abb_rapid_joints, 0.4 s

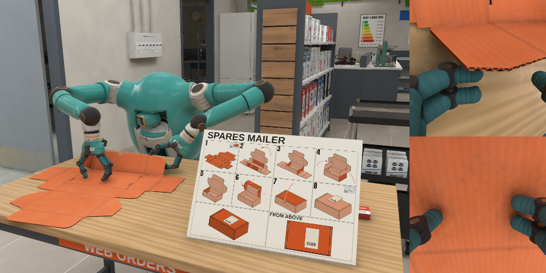R joints 115 41 -84 78 94 -81 -28, 574 -44 14, 1 1 -100, 0 100 1, 67, tips 0 -44 140, 12 40 141, -12 41 142. L joints 84 97 -74 134 -80 29 -47, 411 160 26, 20 -64 -74, -16 -77 62, 52, tips 0 65 146, 12 -4 131, -12 -4 131. Torso joints 375. Base. Camera 1762 758 501, -93 -28 -24, -29 96 -1
T_ROB_R: MoveAbsJ [114.9,40.5,-83.7,77.8,94.4,-81.2,-28.0], vmax, fine, tool0;
T_ROB_R: g_MoveTo 66.8;
T_ROB_R: Set_thumb [0.0,-43.7,140.4];
T_ROB_R: Set_index [11.5,39.8,141.5];
T_ROB_R: Set_middle [-11.5,40.6,141.7];
T_ROB_L: MoveAbsJ [84.3,97.1,-74.3,134.2,-80.3,28.6,-46.6], vmax, fine, tool0;
T_ROB_L: g_MoveTo 51.6;
T_ROB_L: Set_thumb [0.0,65.1,145.6];
T_ROB_L: Set_index [11.5,-3.6,130.6];
T_ROB_L: Set_middle [-11.5,-3.6,130.5];
Set_torso [374.7];
Set_base [0.0,0.0,0.0];

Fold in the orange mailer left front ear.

T_ROB_R: MoveAbsJ [113.3,40.3,-84.1,77.4,94.0,-79.5,-28.7], vmax, fine, tool0;
T_ROB_R: g_MoveTo 64.8;
T_ROB_R: Set_thumb [0.0,-40.7,142.4];
T_ROB_R: Set_index [11.5,41.7,143.7];
T_ROB_R: Set_middle [-11.5,41.0,142.9];
T_ROB_L: MoveAbsJ [86.4,90.3,-72.1,121.7,-73.5,32.9,-54.9], vmax, fine, tool0;
T_ROB_L: g_MoveTo 51.7;
T_ROB_L: Set_thumb [0.0,65.3,145.5];
T_ROB_L: Set_index [11.5,-4.0,130.9];
T_ROB_L: Set_middle [-11.5,-3.9,131.0];
Set_torso [375.8];
Set_base [0.0,0.2,0.0];
